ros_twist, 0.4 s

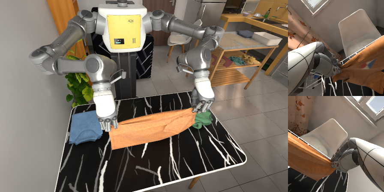R 760 -140 1010, -1 0 -100, 100 3 -1, 0, tips 17 43 134, 26 56 136, 2 54 135, -11 49 130. L 748 232 1009, 0 0 -100, -100 -3 0, 0, tips 16 -38 135, 26 -53 135, 8 -55 137, -11 -51 132. Base. Camera 1094 -113 1461, -71 20 -67, 23 97 4

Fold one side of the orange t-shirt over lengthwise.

right_twist: {linear: {x: 0.089, y: -0.003, z: 0.073}, angular: {x: -0.02, y: 0.00, z: -0.04}}
right_gripper: {position: 0.000}
right_thumb: {thumb_x: 0.000, thumb_y: 0.000, thumb_z: 0.000}
right_index: {index_x: 0.000, index_y: 0.000, index_z: 0.000}
right_middle: {middle_x: 0.000, middle_y: 0.000, middle_z: 0.000}
right_ring: {ring_x: 0.000, ring_y: 0.000, ring_z: 0.000}
left_twist: {linear: {x: 0.099, y: -0.003, z: 0.073}, angular: {x: 0.00, y: 0.00, z: -0.04}}
left_gripper: {position: 0.000}
left_thumb: {thumb_x: 0.000, thumb_y: 0.000, thumb_z: 0.000}
left_index: {index_x: 0.000, index_y: 0.000, index_z: 0.000}
left_middle: {middle_x: 0.000, middle_y: 0.000, middle_z: 0.000}
left_ring: {ring_x: 0.000, ring_y: 0.000, ring_z: 0.000}
cmd_vel: {linear: {x: 0.000, y: 0.000}, angular: {z: 0.000}}
